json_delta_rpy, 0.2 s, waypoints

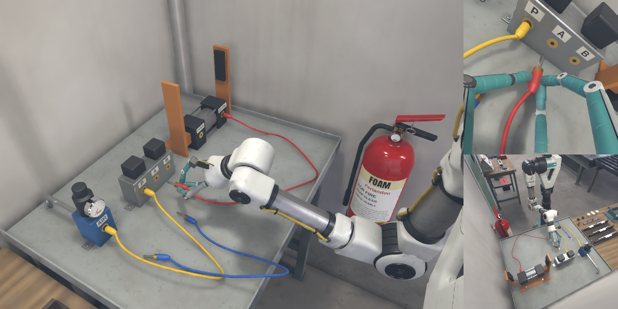R 640 -195 65, 77 -2 -64, 6 -99 10, 6, tips 0 -20 198, 3 2 200, -4 3 200. Base. Camera 162 332 763, 39 -65 -65, -87 -50 -2

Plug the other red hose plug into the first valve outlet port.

{"arm": {"position": {"x": 25.1, "y": 1.4, "z": -10.0}, "rotation": {"roll": -0.5, "pitch": -0.9, "yaw": -6.5}, "grip": 0.25, "thumb": {"thumb_x": 0.0, "thumb_y": 27.1, "thumb_z": -10.4}, "index": {"index_x": -38.0, "index_y": -22.0, "index_z": -24.4}, "middle": {"middle_x": 36.9, "middle_y": -21.4, "middle_z": -23.5}}, "base": {"forward": 0.1, "left": -0.1, "turn_left": 0.0}}
